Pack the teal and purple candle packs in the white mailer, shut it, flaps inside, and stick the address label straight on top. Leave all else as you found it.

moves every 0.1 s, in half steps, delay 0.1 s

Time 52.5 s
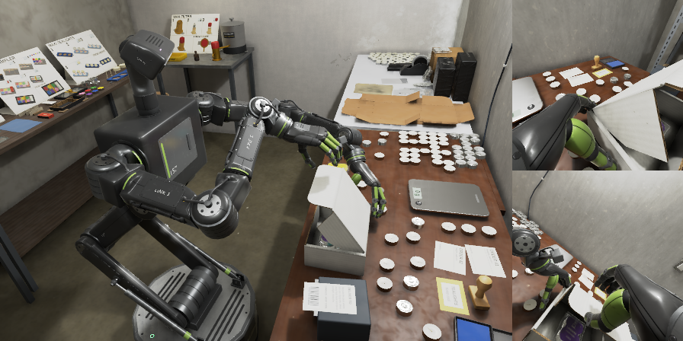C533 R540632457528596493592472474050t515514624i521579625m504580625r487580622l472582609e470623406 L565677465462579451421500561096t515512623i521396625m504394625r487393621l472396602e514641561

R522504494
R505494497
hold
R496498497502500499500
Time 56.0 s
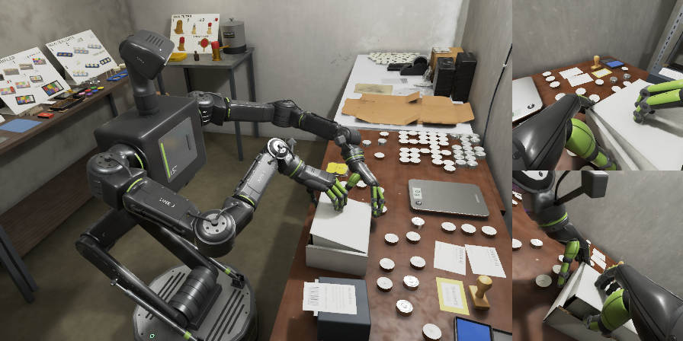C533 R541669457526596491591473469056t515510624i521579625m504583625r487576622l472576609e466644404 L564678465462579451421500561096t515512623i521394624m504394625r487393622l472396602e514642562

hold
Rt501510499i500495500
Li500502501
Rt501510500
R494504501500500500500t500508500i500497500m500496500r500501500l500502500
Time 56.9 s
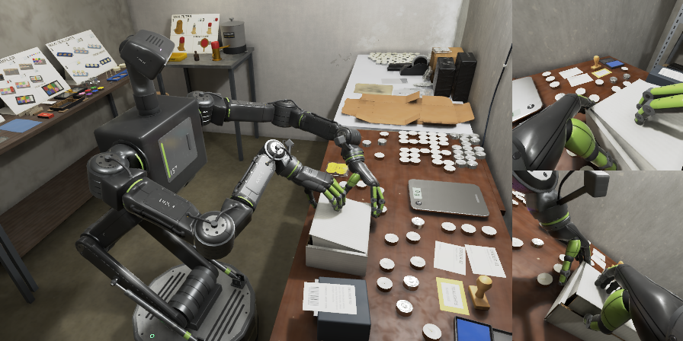C533 R539669457526596491591472469062t515509624i521585625m504588625r487584622l473585610e465645404 L564678465462579451421500561096t515512623i521395624m504394625r487393621l472396602e514642562

R484512503502500508500t500493500i500510500m499506500r500507500
R488516503i500508500l499505498
R492520502503500505500i500502500m500501500 L500496500
R494522501503500505500i500498500 L512486507i500501500
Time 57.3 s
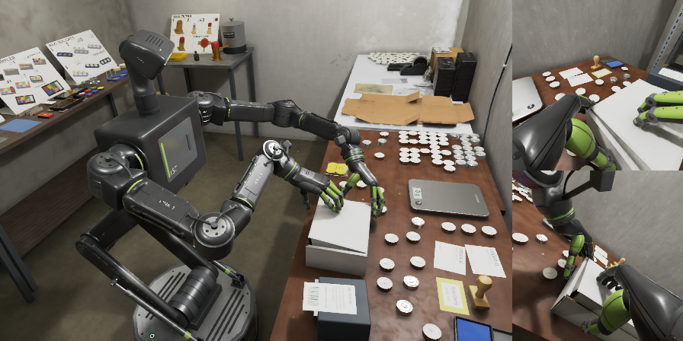C533 R537672458523597492592476469079t515501624i521596625m504596625r487593622l473591609e465647404 L564678465462579451421500561096t515512623i521395624m504394625r487393621l472396602e514642562

R495522498503500505500i500496500m500498500 L527476516502500499500
R496514500m500497500 L533464522i500499500
R496502500m500495500 L528452526i500498500
R497482499m500494501e504486500 L524434537
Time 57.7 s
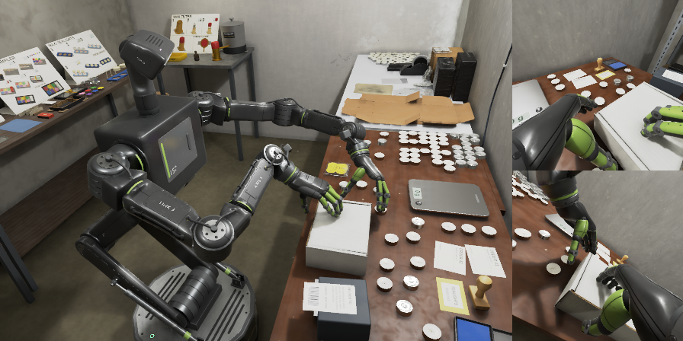C533 R536675458521597493592477469079t515501624i521594625m504597624r487593622l473591609e465648404 L570672469462579452421500561096t515512623i521395624m504394625r487393621l472396602e515639561

R495456494i500498500m500493501e507474497 L520422546503502496500t500495501i500508501m500506500r500506500l500504502
R483440477501500502500i500499500m500497501e502466481 L509422542507512488500t500488501i500512501m500512500r500512500l500509505
R469442457m501500500e488474461 L495434531513524481500t500487501i500510500m500512500r500512500
R457448434m500501500e472480442 L483454515518534473500t500487500i500506498m500512500r500512500l501506503
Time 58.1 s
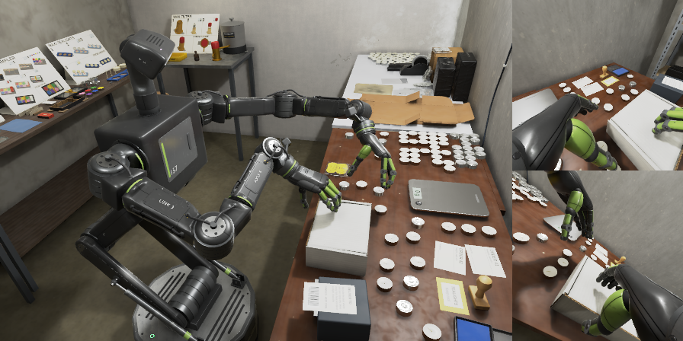C533 R534667455520598493593479469075t515501624i521592625m504591626r487593622l473591609e464642400 L573657479464583457425502566085t515504624i521406627m504402625r487402622l472401605e516631563

R450458418t500506500i500493500m500494500r500495500l500495501 L475474503522540467500t500488500i500507499m500512500r500512500l501508503
R447466412498498496500t500512500i500487500m500488500r500489500l500489501 L471484499523544465500t500487500i500511500m500512500r500512500l501510502
R446472410495496489500t500512500i500488500m500488500r500489500 L469484499523544465500t500487500i500513500m500512500r500512500l500510502e501476497
R448484405491492477500t500510500i500495500m500495500r500490500 L467484500523542465500t500489500i500512500m500512500r500512500l500513500
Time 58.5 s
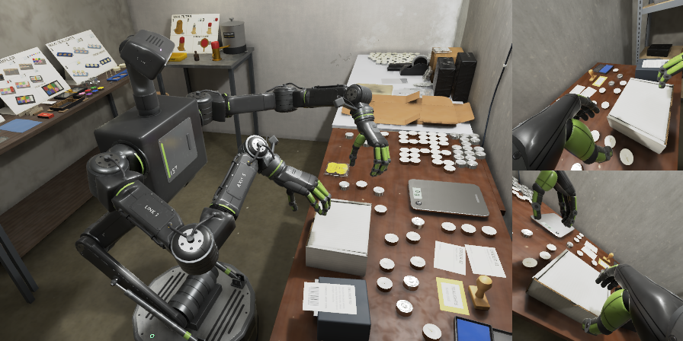C533 R523658438523597492592476470059t515508624i521583625m504583626r487586622l473582611e451640383 L569652481477595480450506586058t515489624i521416625m504417625r487417622l473413609e517626562

R451498402489488468500t500504500i500496500m500496500r500495500l499500499 L470486501522542467500t500490500i500512500m500512500r500512500l500512500
R453508401487486460500t500503500i500498500r500497500 L475490499518534473500t500491500i500512500m500512500r500512500l500511500
R455510402485484454500e329510429 L481490498513524481500t500491500i500512500m500512500r500512500l500512500
R455512402486484451500t501509499i500494499m500496499e320492449 L489494501506514490500t500491500i500505500m500505500r500505500l500510500
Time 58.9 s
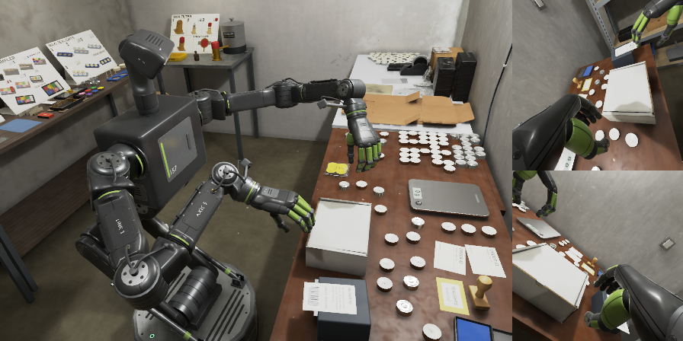C533 R513657416548587487585450482047t515515624i521578625m504578625r487579622l472580609e419644365 L564650481498600499476501597030t515477624i521431625m504432626r487431622l473427609e517623562

R456512404487484453500t500503500i500498500m500499500 Lt500497500i500505500m500505500r500504500l500505500
R462512416485486460500t500499500i500501500 L498498501500500500500t500496500l500503500
R468512429489488468500m500502500 Lt500499499m500502499r500502500
R473512435491490471500m500501500 Lt501491498i500505499m500503499
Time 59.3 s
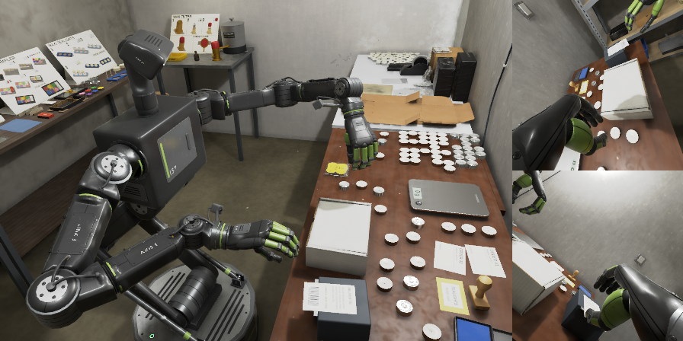C533 R505659396574565484566425498043t515518624i521576625m504577625r487578622l472580609e387639362 L563649482500600501480499598018t515471624i521438626m504438626r487437622l472435609e517622562

R477510442492492473500e446494508 Lt500497499i500503499m500501499
R481508456492492479500 Lt501491498i500505498m500502499
R489504477495494489500 Lt499504501i500498500m500499500
Lt500498500i500501500m500501500
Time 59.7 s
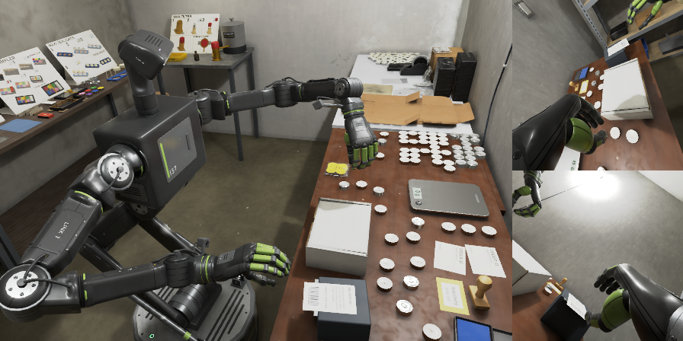C533 R500661385585551486552415508046t515516624i521578625m504577625r487578622l472580609e379637363 L563649481500600501480499598008t516464623i521442624m504440624r487438622l472436609e517622562

Lt500495499i500502500m500502500
Lt500502501i500498501m500499501
hold
hold
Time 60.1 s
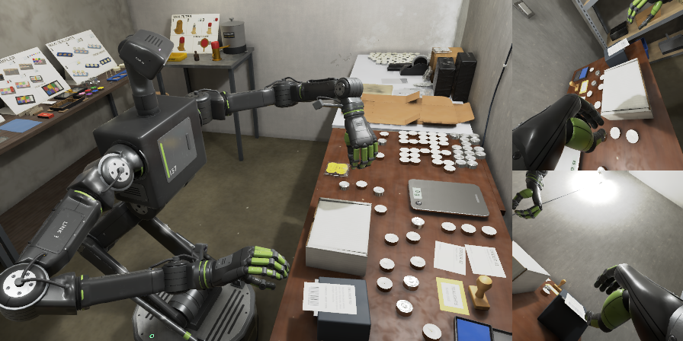C533 R500661385585550486552415508046t515516624i521578625m504577625r487578622l472580609e379637363 L563649481500600501480499598008t516464623i521441625m504440625r487438622l472436609e517622562

R500496504 L499498503
hold
hold
R501500502 L499498503
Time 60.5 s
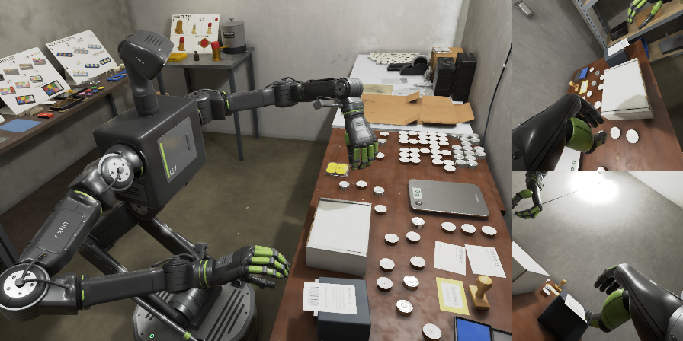C533 R501661386585550486551415508046t515516624i521578625m504577625r487578622l472580609e379638363 L563649482500600501480499598014t515468624i521439625m504439625r487438622l472436609e517622562

R509514500
R519530498
R528542498502502499500
R531546496
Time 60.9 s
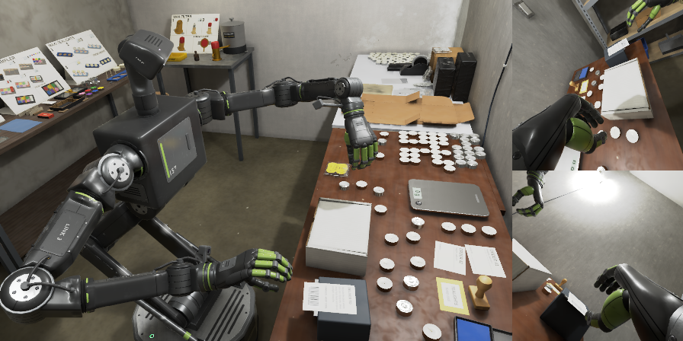C533 R504666385585550486551415508046t515516624i521578625m504577625r487578622l472580609e383644364 L563649482500600501480499598014t515468624i521439625m504439625r487438622l472436609e517623562

R534536497
R534522497t500505500i500496500m500495500r500495500l500495500
R534510497
R533504495i500496500r500495500
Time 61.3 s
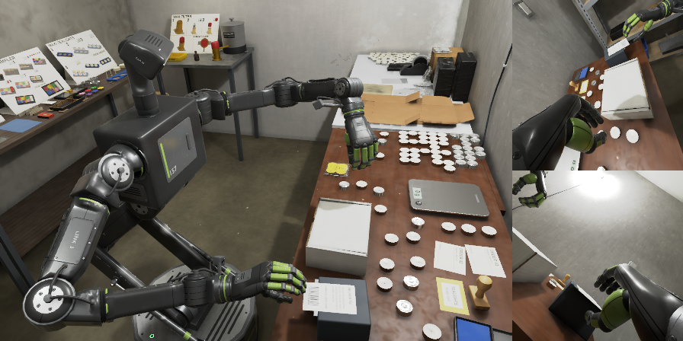C533 R512673384585550486551414507042t515518624i521576625m504575625r487576622l472578609e389652366 L563649482500600501480499598014t515468624i521439625m504439625r487438622l472436609e517622562

R531500494t500503500m500499500l500498500
R525498497t500503500i500496500m500496500r500495500l500496500
R513494500t500504500i500496500m500495500r500494500l500495500
Rt500504500i500496500m500495500r500494500l500495500
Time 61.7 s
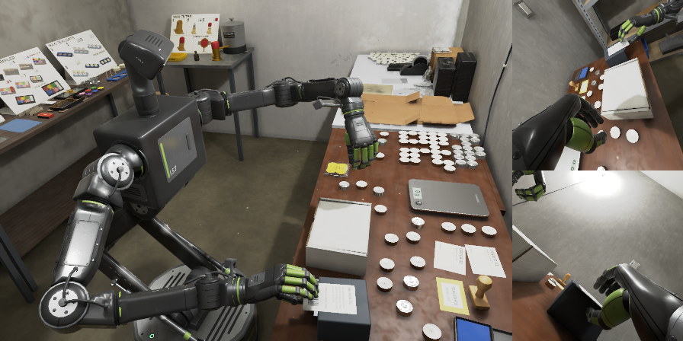C533 R518674383585550486551414507033t515522624i521571625m504571625r487571622l472573609e393655367 L563649482500600501480499598014t515468624i521439625m504439625r487438622l472436609e517622562

R496494502t500504500i500496500m500495500r500494500l500495500
R496494502t500504500i500496500m500495500r500494500l500495500
R498494501t500504500i500496500m500495500r500494500l500495500
R500494500t500504500i500496500m500495500r500494500l500495500
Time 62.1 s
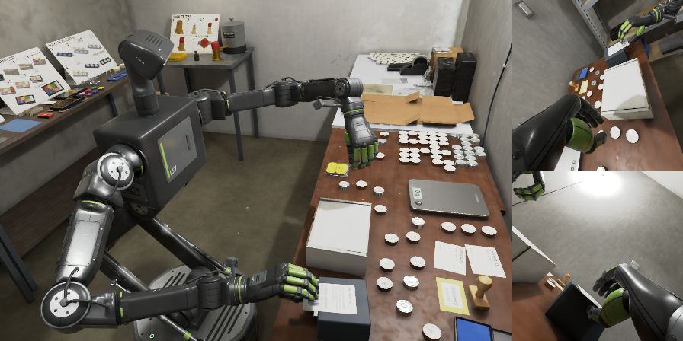C533 R518673383585550486551414507023t515527624i521566625m504564625r487563622l472567609e393655367 L563649482500600501480499598014t515468624i521439625m504439625r487438622l472436609e517622562

R498494501t500504500i500496500m500495500r500494500l500495500
R498494501t500504500i500496500m500495500r500494500l500494500
R498494501t500505500i500496500m500495500r500494499l500494500
R498494501t500505500i500496500m500495500r500494499l500494500
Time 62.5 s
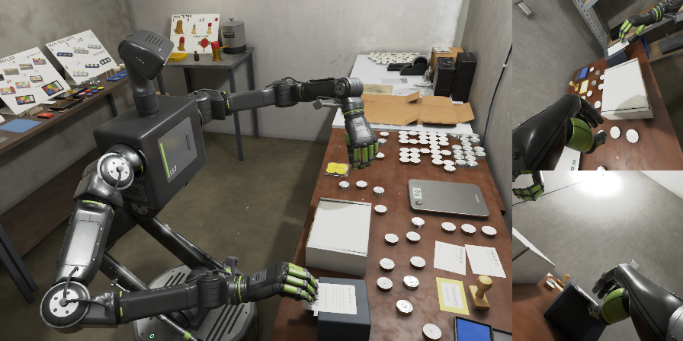C533 R518672383585550486551414507013t515532624i521562625m504558625r487556622l472561609e393654367 L563649482500600501480499598014t515468624i521439625m504439625r487438622l472436609e517622562

R498494501t500505500i500496500m500495500l500494500
R498494501t500505500i500495500m500495500r500498500l500495500
Rt500505500i500495500m500496500
Rt500505500i500495500
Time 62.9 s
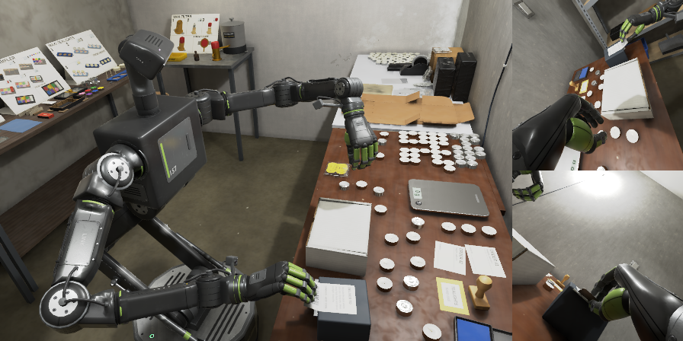C533 R518672383585550486551414507002t515538625i521557625m504552626r487551621l472554609e393654366 L563649482500600501480499598014t515468624i521439625m504439625r487438622l472436609e517622562

Rt500505500i500495500
R501494502t500503499i500499499m500498499r500497500l500497500
R501478502t500507497i500497498m500497498
R499460503t501512495i499495497m500496498
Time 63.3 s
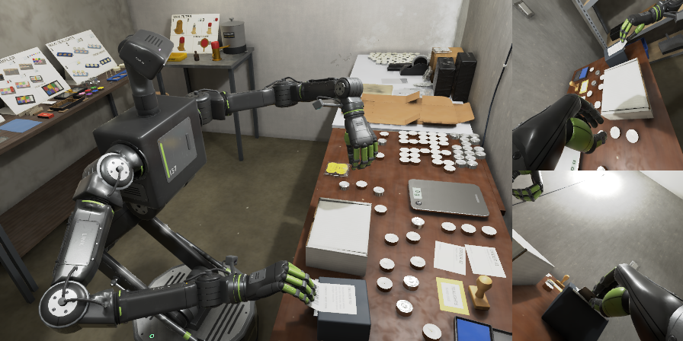C533 R518671383585550486551415507000t515539625i521554626m504552626r487550622l472552610e393653366 L563649482500600501480499598014t515468624i521439625m504439625r487438622l472436609e517623562

R496446502
R496438502m500496498r500499500l500499500
R498432505e505462487
R504430513e512464488
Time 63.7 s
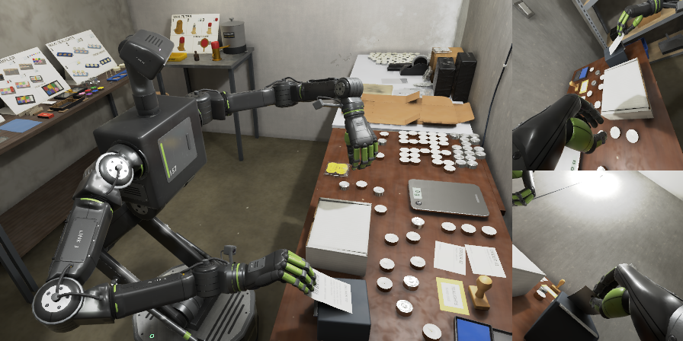C533 R518659383585550486551414507000t515541624i520554625m504551625r487548621l472550609e393646363 L563649482500600501480499598014t515468624i521439625m504439625r487438622l472436609e517622562

R516444539502504499500e532484493
R526464563504506498500e556506502
R532482580504508498500e574524511
R534492586504510498500
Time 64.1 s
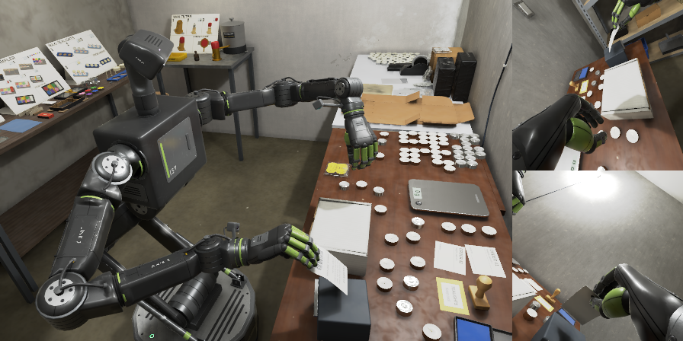C533 R523649392585550484551414504000t515541624i520554625m504551625r487548621l472549609e404646363 L563649482500600501480499598014t515468624i521439625m504439625r487438622l472436609e517623562

R533496588506510499500
R532496586506508499500
R534496586505508497500e590536548
R534496586505510497500e591532556
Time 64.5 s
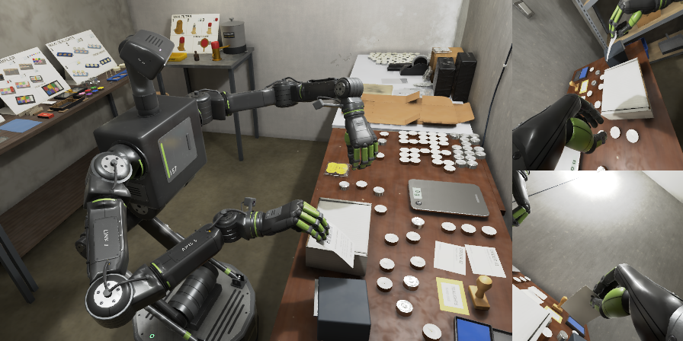C533 R531648411584550480550414496000t515541624i520554625m504551625r487547621l472549609e424655372 L563649482500600501480499598014t515468624i521439625m504439625r487438622l472436609e517622562

R535496587504510498500t500509496e588532564
R534496586504508500500e586528572
R533496584506508499500e577524574
R531496578505508497500e568520576
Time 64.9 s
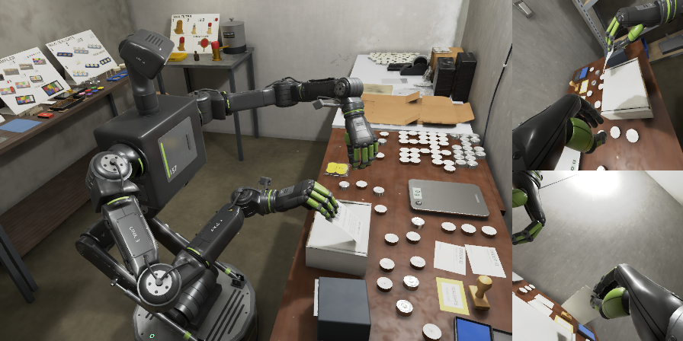C533 R539648430583550476549413489000t515541624i520553625m504551625r487547621l472549609e443662387 L564650482500600501480499598014t515468624i521439625m504439625r487438622l472436609e517623562

R524496564504508498500e552514566
R517496545e536506547
R509496523502502499500e518502524
hold
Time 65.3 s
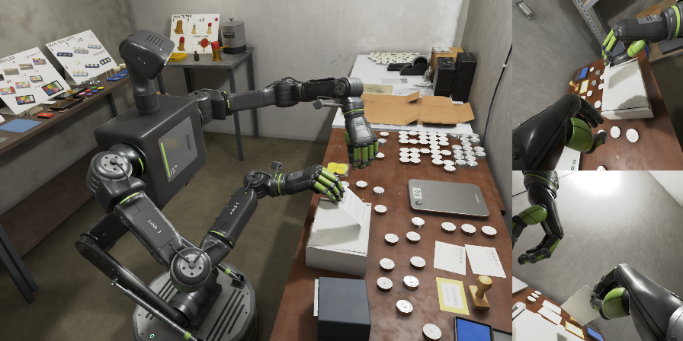C533 R545648443582550474548413485000t515541623i520553625m504551625r487547621l472549609e451663397 L564650482500600500480500598014t515468624i521439625m504439625r487438622l472436609e517622562

hold
hold
hold
hold
hold
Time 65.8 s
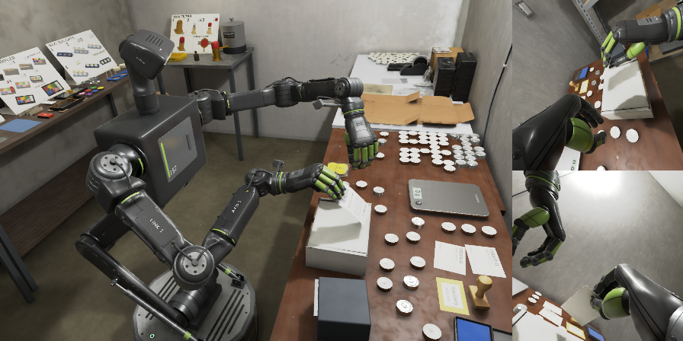C533 R545648443583550474548413485000t515541623i520553625m504551625r487547621l472549609e451664397 L564649482500600500480500598014t515468624i521439625m504439625r487438622l472436609e517622562

R496500497
hold
hold
hold
R497508499490494503500 L497500475
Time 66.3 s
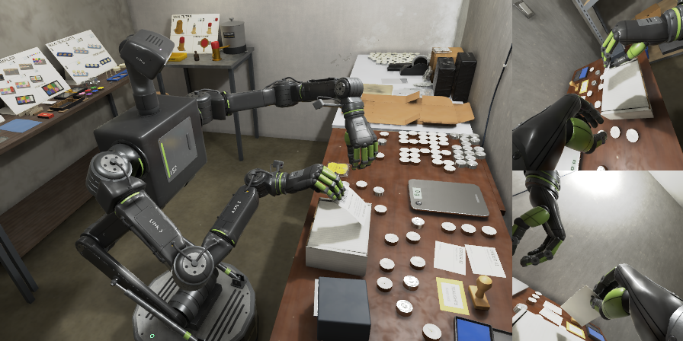C533 R545648442583550474548413485000t515541623i520553625m504551625r487547621l472549609e451664397 L564649482500600500480500598014t515468624i521439625m504439625r487438622l472436609e517622562

R497518499480488505500 L496504449
R496526497480486505500 L496508422
R495530498485490505500 L495510407499498498500e516492428
R492530502490494503500 L495512401
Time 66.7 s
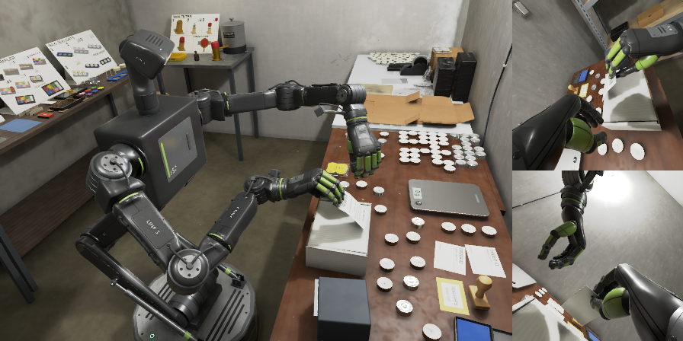C533 R545654442583550474552414501000t515541623i520553625m504551625r487547621l472549609e448663393 L563652466500600500480500598014t515468624i521439625m504439625r487438622l472436609e519622550

R488528503 L497510402499498498500
R484526503500500500500e488510499 L496512400
R482524504t499509497e490508498 L494514403
R482522504 L488526424499498498500
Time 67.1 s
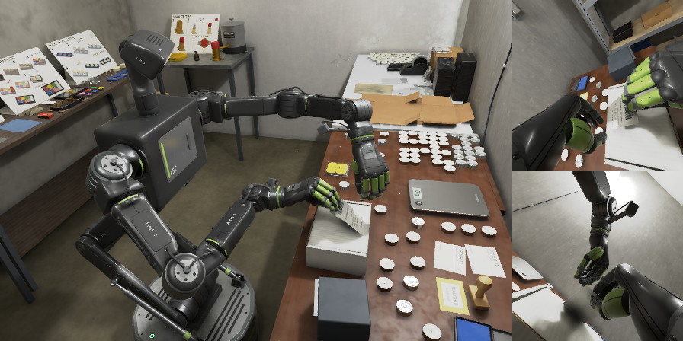C533 R542660443583550474552415503000t515541623i520553625m504551625r487547621l472549609e445665392 L562655445500600500479500598014t515468624i521439625m504439625r487438622l472436609e520621530

R482524504 L478540450
R483522506 L475546481
R486522507 L476546500
R489522505 L484540508
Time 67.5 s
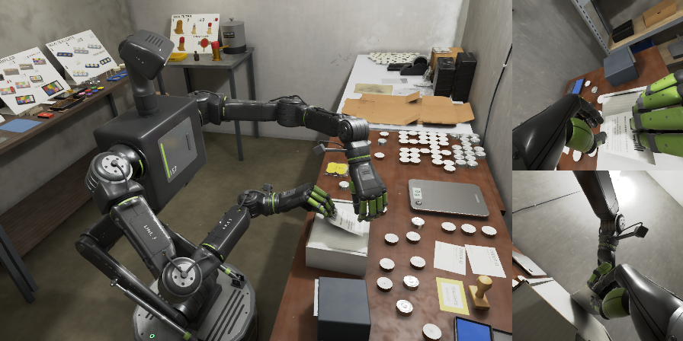C533 R539666444583550474552415503000t515541624i520553625m504551625r487547621l472549609e443668393 L558665438500600500478500598014t515468624i521439625m504438625r487438622l472436609e519627528

R490520503 L491530504
R494512501 L496526500
Rt500507498i500496499 L497524499
R498498501t500502500i500499500m500499500 L498516501
